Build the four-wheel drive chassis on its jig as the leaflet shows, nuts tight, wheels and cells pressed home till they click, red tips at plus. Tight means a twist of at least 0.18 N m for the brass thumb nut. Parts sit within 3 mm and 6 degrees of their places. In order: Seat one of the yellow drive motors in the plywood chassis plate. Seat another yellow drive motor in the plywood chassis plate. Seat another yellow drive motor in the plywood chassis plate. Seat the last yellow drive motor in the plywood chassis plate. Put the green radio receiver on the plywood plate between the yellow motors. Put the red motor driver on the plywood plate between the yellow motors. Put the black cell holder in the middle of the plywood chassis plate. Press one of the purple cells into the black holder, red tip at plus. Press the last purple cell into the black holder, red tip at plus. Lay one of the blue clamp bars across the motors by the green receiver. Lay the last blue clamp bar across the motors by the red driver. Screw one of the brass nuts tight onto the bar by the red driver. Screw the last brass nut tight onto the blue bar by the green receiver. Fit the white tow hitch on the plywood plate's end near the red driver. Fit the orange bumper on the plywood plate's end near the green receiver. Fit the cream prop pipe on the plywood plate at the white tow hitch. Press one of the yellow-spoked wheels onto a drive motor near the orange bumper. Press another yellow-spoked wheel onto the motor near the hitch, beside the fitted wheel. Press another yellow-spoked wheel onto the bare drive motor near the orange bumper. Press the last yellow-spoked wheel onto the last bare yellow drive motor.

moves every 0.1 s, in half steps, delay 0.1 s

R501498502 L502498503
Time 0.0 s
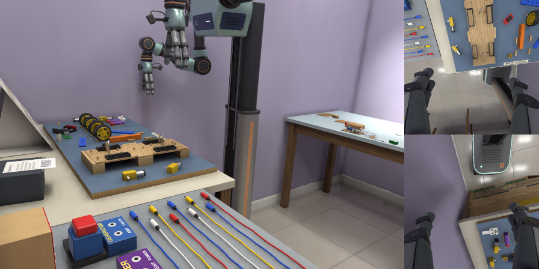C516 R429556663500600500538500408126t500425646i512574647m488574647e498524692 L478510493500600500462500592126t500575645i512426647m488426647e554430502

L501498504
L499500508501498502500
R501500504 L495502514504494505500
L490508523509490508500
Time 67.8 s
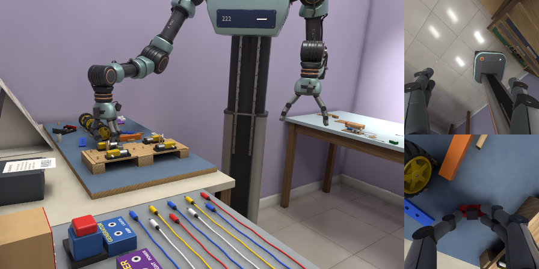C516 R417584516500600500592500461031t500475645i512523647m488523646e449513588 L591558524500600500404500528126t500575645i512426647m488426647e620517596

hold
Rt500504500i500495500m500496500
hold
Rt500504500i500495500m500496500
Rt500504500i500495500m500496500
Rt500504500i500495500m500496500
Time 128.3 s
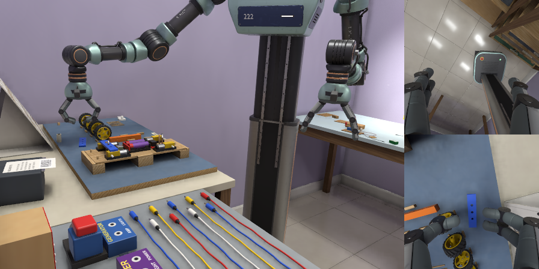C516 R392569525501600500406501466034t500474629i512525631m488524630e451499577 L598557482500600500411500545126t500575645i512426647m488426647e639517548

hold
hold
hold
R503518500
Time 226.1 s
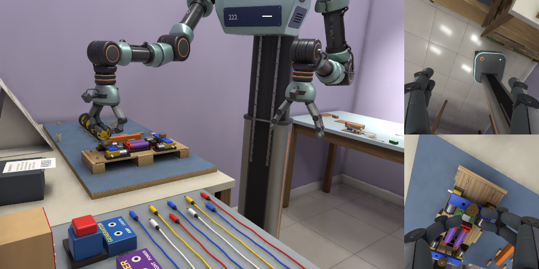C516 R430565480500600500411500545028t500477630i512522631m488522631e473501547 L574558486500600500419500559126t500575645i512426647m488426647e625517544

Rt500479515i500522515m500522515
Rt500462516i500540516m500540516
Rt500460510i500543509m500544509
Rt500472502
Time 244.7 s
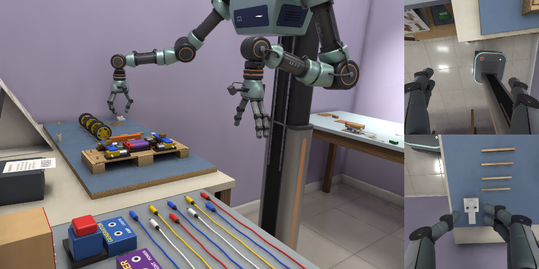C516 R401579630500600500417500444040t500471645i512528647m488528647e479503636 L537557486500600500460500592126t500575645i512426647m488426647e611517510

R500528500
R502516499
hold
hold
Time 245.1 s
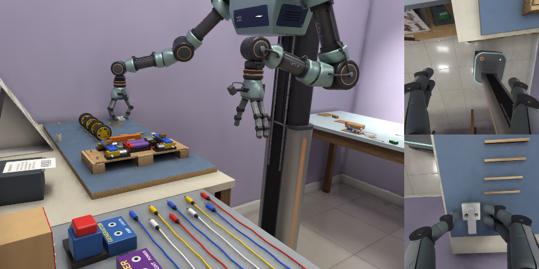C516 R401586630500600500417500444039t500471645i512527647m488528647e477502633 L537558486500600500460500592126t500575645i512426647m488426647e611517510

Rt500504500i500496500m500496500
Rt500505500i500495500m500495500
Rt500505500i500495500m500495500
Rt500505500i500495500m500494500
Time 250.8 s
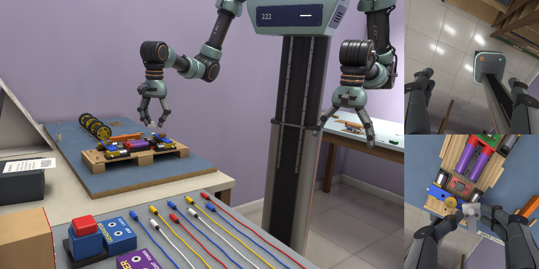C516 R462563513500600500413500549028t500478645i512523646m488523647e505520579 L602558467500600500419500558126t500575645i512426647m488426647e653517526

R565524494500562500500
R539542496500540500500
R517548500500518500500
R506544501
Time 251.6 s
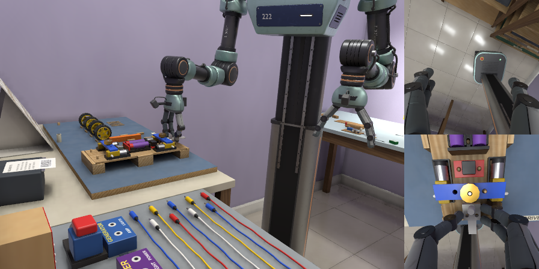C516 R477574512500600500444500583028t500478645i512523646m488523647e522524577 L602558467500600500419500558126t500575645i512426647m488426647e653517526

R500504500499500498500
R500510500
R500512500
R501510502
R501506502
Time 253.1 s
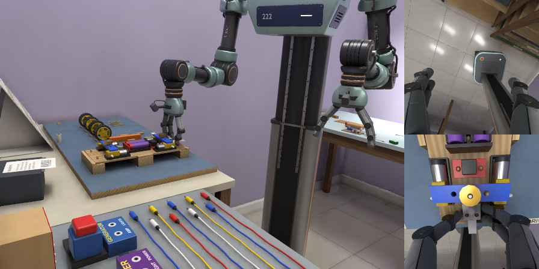C516 R477577511501600500444501583035t500474646i512526647m488526647e521524577 L602558467500600500419500558126t500575645i512426647m488426647e653517526

hold
R501490502
R501472502
R498452504
R492434509
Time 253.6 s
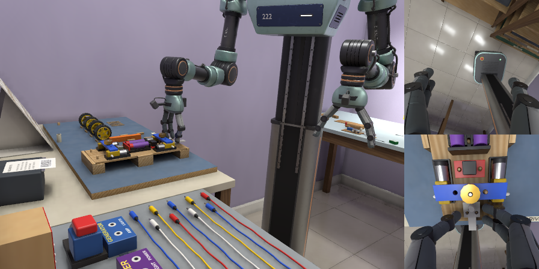C516 R477573512500600500444501583036t500473646i512526647m488526647e521524577 L602558467500600500419500558126t500575645i512426647m488426647e653517526

R472440523
R445464546
R425488564
R414502572499502498500
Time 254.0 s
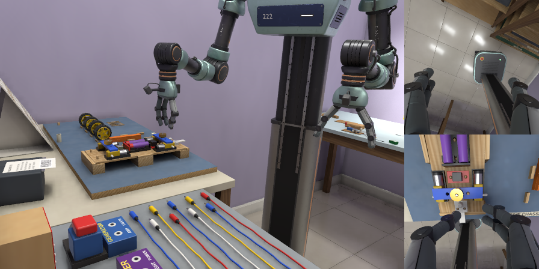C516 R468563518500600500444500583036t500473646i512526647m488526647e512522582 L602558467500600500419500558126t500575645i512426647m488426647e653517526

R414508572
R417508570500502500500
R417508570
R419506568
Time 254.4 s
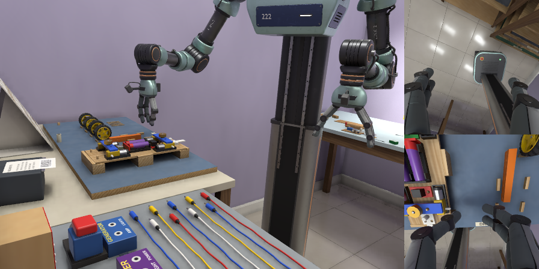C516 R450566533501600500445501584036t500473646i512526647m488526647e492511599 L602557468500600500419500558126t500575645i512426647m488426647e653517526

R424512565
R433520558501502502500
R451530542
R477538520
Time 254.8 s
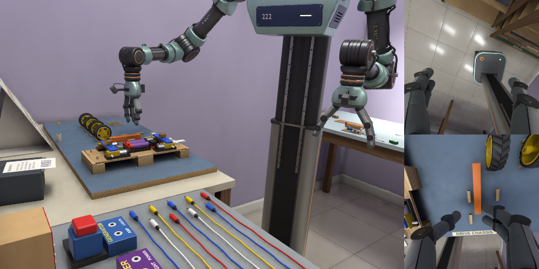C516 R434569545501600500446500584036t500473645i512526647m488526647e482500608 L602557468500600500419500558126t500575645i512426647m488426647e653517526

R496532505
R504516499
hold
hold
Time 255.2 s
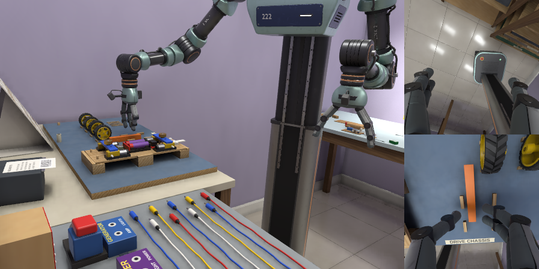C516 R432575546500600500446500584036t500473645i512526647m488526647e482502606 L602558467500600500419500558126t500575645i512426647m488426647e653517526

hold
R504518502500498500500t500501500i500499500m500499500
R506536501498496501500t500505499i500496499m500496499
R504540499t500503500i500496500m500496500
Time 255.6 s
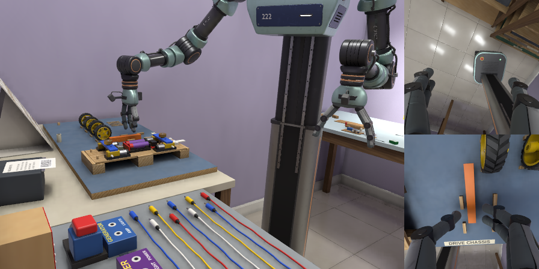C516 R433578547501600500445500584036t500473645i512526647m488526647e483503606 L602557468500600500419500558126t500575645i512426647m488426647e653517526

R503530500t500502500i500498500m500498500
R501516502500500500500t500504499i500497499m500497499
Rt500501500i500499500m500499500
Rt500504499i500497499m500497499
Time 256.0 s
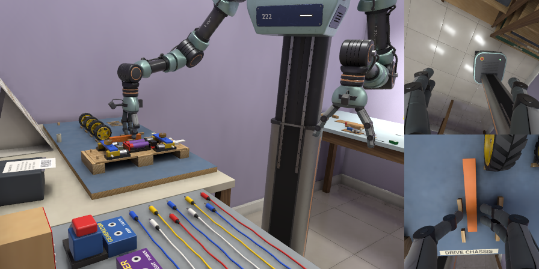C516 R433583547500600500445500583027t500478645i512522646m488522646e486506603 L602558467500600500419500558126t500575645i512426647m488426647e653517526

R503498500t500500501i500500501m500500501
Rt500502501i500498501m500498501
Rt500503501i500496501m500496501
Rt500505500i500495500m500495500
Rt500505500i500494500m500494500
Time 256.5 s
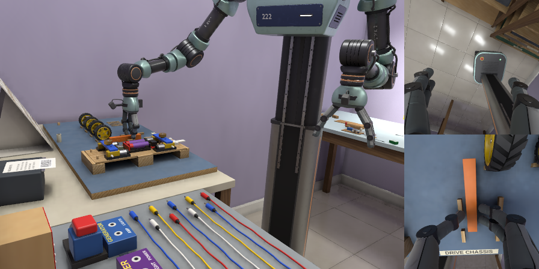C516 R433583547500600500445500583021t500481646i512519647m488519647e486506603 L602558467500600500419500558126t500575645i512426647m488426647e653517526

Rt500505500i500494500m500494500
Rt500501500i500494500m500494500
Rt500504498i500497498m500497498
Rt500509496i500494497m500494497
Rt500514494i500492496m500492496
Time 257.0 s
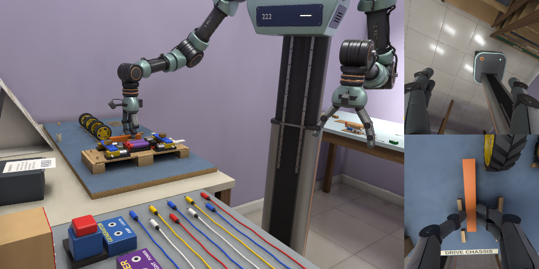C516 R433583547500600500445500583015t500483646i512515647m488514647e486506603 L602557467500600500419500558126t500575645i512426647m488426647e653517526

Rt500514494i500491496m500491496
R503494500t500513495
R503476500i500490496m500490496
R501454502
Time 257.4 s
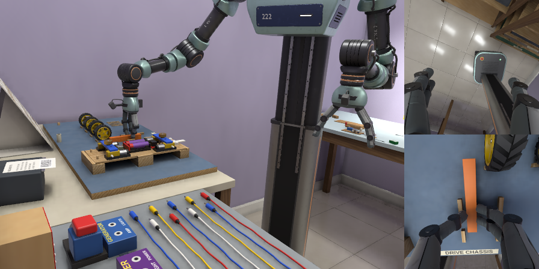C516 R433583546500600500445500583013t500485645i512515646m488515646e486506603 L602558467500600500419500558126t500575645i512426647m488426647e653517526

R501430502
R501414502
R503416500
R503430500
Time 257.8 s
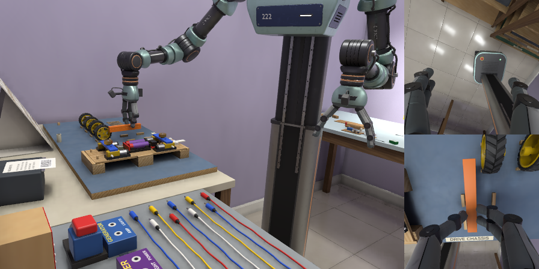C516 R433570546500600500445500583013t500485645i512515646m488515646e481499609 L602558467500600500419500558126t500575645i512426647m488426647e653517526

R504460502
R503484500
hold
hold
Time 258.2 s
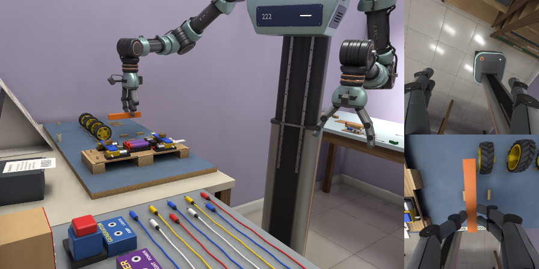C516 R433561547500600500445500583013t500485645i512515646m488515646e477493612 L602558467500600500419500558126t500575645i512426647m488426647e653517526

B500499501
B501495510
B502487525
B503478542
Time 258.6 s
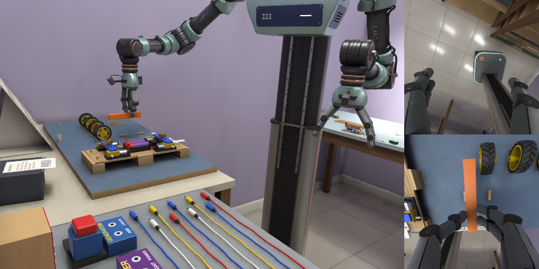C516 R433561545500600500444500583013t500485645i512515646m488515646e475493612 L603558468500600500418500557126t500575645i512426647m488426647e652517527

B505471556
B506467564
B507466566
B506467564
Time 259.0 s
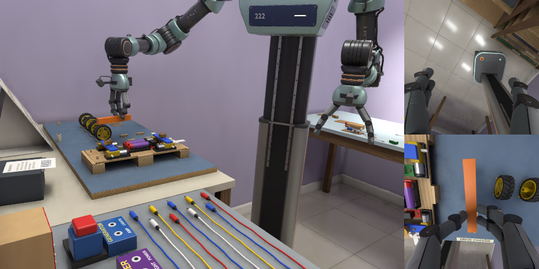C516 R426561527500600500432500573013t500485645i512515646m488515646e458493599 L605557476500600500410500544126t500575645i512426647m488426647e646517541

B505473553
B503480540
B502490523
hold
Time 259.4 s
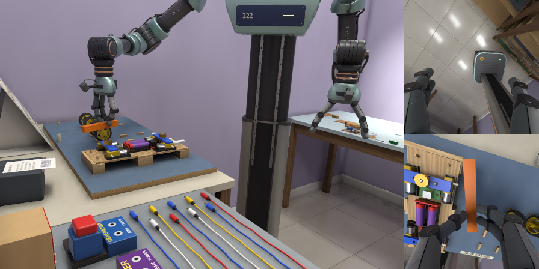C516 R420562506501600500421501561013t500485645i512515646m488515646e442493582 L606557484500600500404500529126t500575645i512426647m488426647e637517556

hold
hold
hold
hold
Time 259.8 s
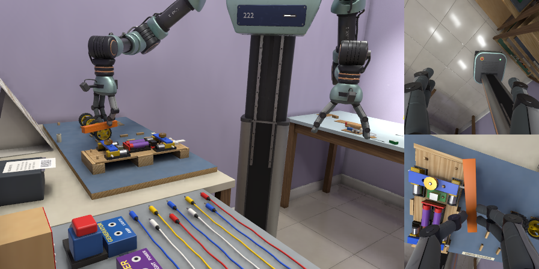C516 R422561504500600500420500560013t500485645i512515646m488515646e441493580 L608558485500600500404500528126t500575645i512426647m488426647e636517557

hold
hold
hold
hold
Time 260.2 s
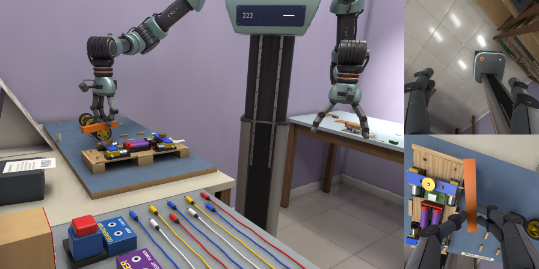C516 R421561504500600500420501560013t500485645i512515646m488515646e441493580 L607557485500600500404500528126t500575645i512426647m488426647e636517557

R502492489500482500500
R498490474500460500500
R493494458500438500500
R492498449500424500500
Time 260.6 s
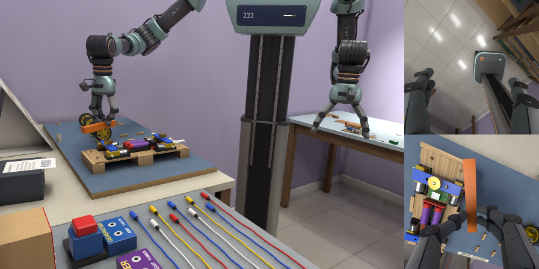C516 R421560501501600500413501549013t500485645i512515646m488515646e442495577 L607557485500600500404500528126t500575645i512426647m488426647e636517557

R492500443500416503500
R491500442500412503500
R492500443500414500500
R493502448500418500500
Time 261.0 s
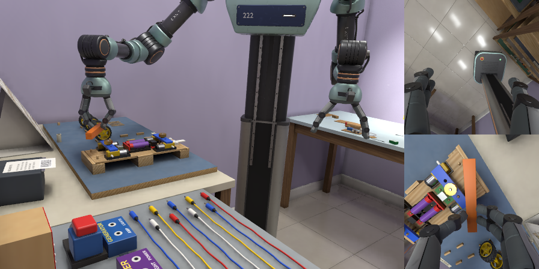C516 R419561489500600500400500492013t500485645i512515646m488515646e448503564 L607558485500600500404500528126t500575645i512426647m488426647e636517557

R494520459498434501500
R497538472500456503500
R499544488500478503500
R500538497498492501500
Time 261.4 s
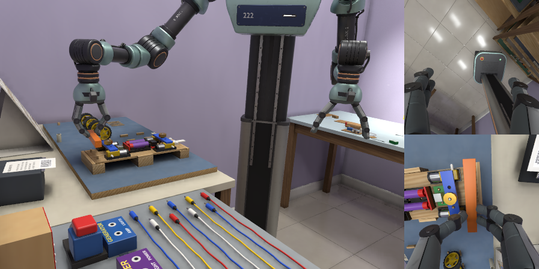C516 R417565480500600500415500448013t500485645i512515646m488515646e453506551 L607558485500600500404500528126t500575645i512426647m488426647e636517557

R502522503
hold
R501498502
hold
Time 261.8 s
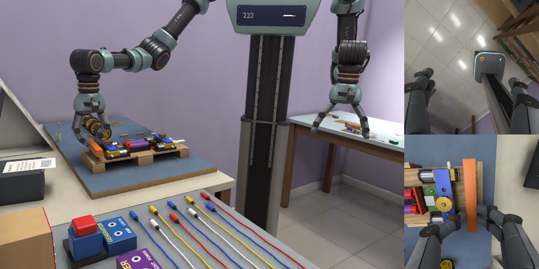C516 R417571480500600500417500445013t500485645i512515646m488515646e455507550 L607557485500600500404500528126t500575645i512426647m488426647e636517557

hold
R501504502
R501508504497500500500
R501512504
R501510504
